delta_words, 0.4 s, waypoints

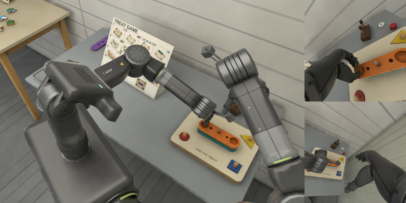R 260 552 473, 0 100 0, 81 0 58, 96, tips 15 -12 123, 21 106 124, 4 106 125, -13 107 122, -28 104 102. L 253 894 660, 0 100 0, -45 0 -90, 22, tips 15 -28 125, 23 -65 126, 7 -65 125, -10 -41 61, -21 -40 55. Base. Camera 1010, 1 76 65, 100 -1 0

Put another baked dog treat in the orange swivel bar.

R right 0t500500500 L left 3 down 9 close 15t500494498i500503499m500503499r500500500l500500500 B500500500
